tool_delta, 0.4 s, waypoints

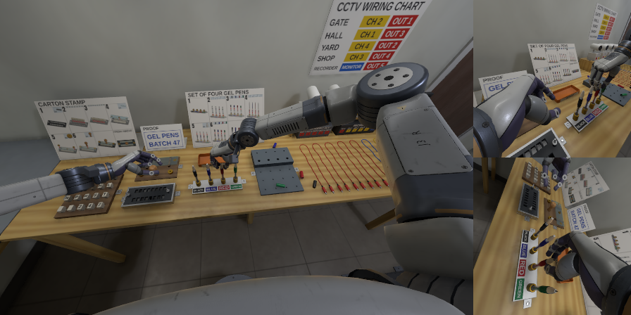R -62 517 409, 0 100 0, -95 0 31, 16, tips 15 31 124, 24 63 125, 6 63 126, -10 40 66, -21 39 60. L -304 481 372, 72 68 12, -13 30 -94, 10, tips 15 -29 124, 15 -64 125, 7 -44 74, -10 -40 66, -21 -39 60. Base. Head -7 49. Camera 656, 0 75 66, 100 0 0

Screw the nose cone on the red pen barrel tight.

R499500501499500454501t500500500m500500500r500500499l500500500 L500499501500500500501t500500500i500500500m500500499l500500500 B500500500
